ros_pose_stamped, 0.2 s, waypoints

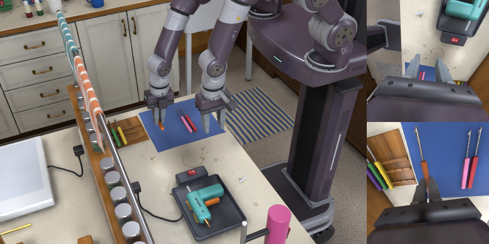R 540 -54 858, 10 0 -100, -100 -2 -10, 11. L 429 173 968, -1 0 -100, 100 2 -1, 40. Base. Camera 823 1033 1780, -25 -72 -64, -93 36 -4
right_pose: {position: {x: 0.5401, y: -0.0542, z: 0.8576}, orientation: {x: -0.712, y: 0.700, z: -0.035, w: 0.033}}
right_gripper: {position: 0.0113}
left_pose: {position: {x: 0.4293, y: 0.1728, z: 0.9683}, orientation: {x: -0.702, y: -0.712, z: 0.003, w: 0.005}}
left_gripper: {position: 0.0400}
base: {forward: 0.0000, left: 0.0000, turn_left: 0.000}

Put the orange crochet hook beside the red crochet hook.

right_pose: {position: {x: 0.4899, y: -0.0454, z: 0.8576}, orientation: {x: -0.713, y: 0.700, z: -0.030, w: 0.028}}
right_gripper: {position: 0.0078}
base: {forward: 0.0001, left: -0.0003, turn_left: 0.000}
